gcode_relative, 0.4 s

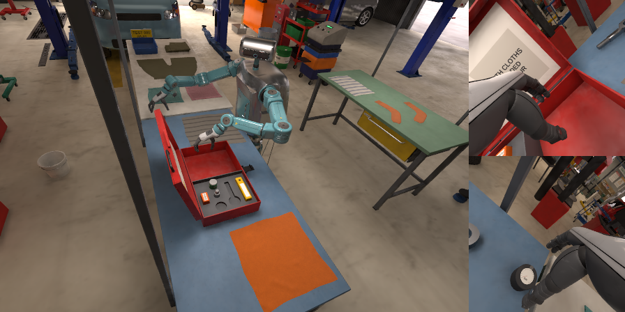R 691 -204 99, 0 0 -100, 100 -1 0, 96, tips 15 -10 124, 21 104 125, 4 104 125. L 519 337 157, 9 0 -100, -99 8 -9, 66, tips 15 -6 125, 21 -87 126, 4 -87 125. Base. Camera 795 1274 1030, -33 -65 -68, -93 37 9

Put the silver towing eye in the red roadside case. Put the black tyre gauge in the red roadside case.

T2 G91 G1 X18.3 Y-90.4 Z-7.0 A0.1 B1.2 C-1.4 S66.5
